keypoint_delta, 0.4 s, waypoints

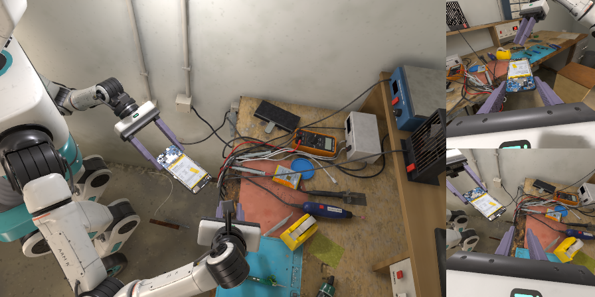R 64 762 289, 8 72 69, 99 0 -12, 34. L -110 800 455, 68 41 -60, -66 -1 -75, 76. Camera 1677, 5 85 52, 100 -6 0

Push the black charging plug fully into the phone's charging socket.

R487530456550500503542500473 L499501501506499506493499491
